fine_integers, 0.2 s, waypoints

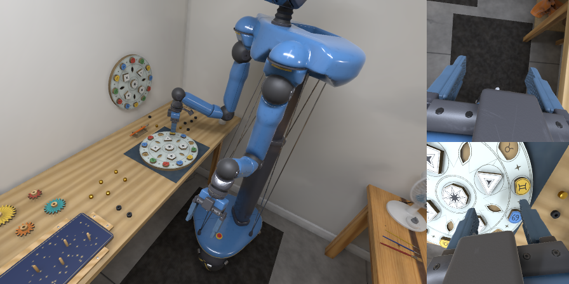R 412 -217 115, 7 -4 -100, -14 -99 3, 66. L 356 487 187, 36 38 -85, 72 -70 0, 94. Base. Camera 499 886 880, -24 -76 -61, -97 19 15
41158,-21682,11468,30946,-2134,1199,6564,35634,48734,18725,-26122,-10988,-7369,9400,0,0,0

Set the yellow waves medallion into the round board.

39108,-28052,12105,30344,-4715,1447,6564,35629,48729,18734,-26212,-10911,-7298,9400,-57,48,3
